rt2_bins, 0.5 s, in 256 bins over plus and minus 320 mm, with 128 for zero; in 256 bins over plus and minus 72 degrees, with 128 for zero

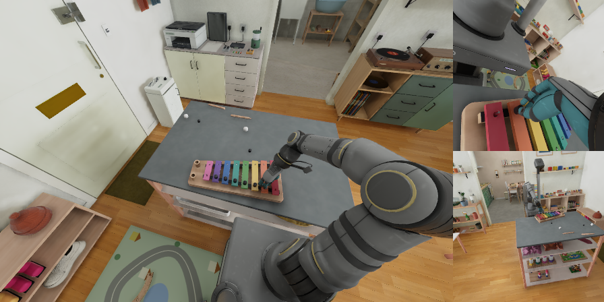R 327 79 88, 0 0 -100, -73 69 0, 4, tips 13 31 104, 18 47 105, 3 47 106. Base. Head 15 52. Camera 29 161 664, 58 17 -79, 26 -97 -1

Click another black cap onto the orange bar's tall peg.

0 128 128 125 128 128 128 255 129 133 126 128 124 127 128 126 127 128 128 128 128 128
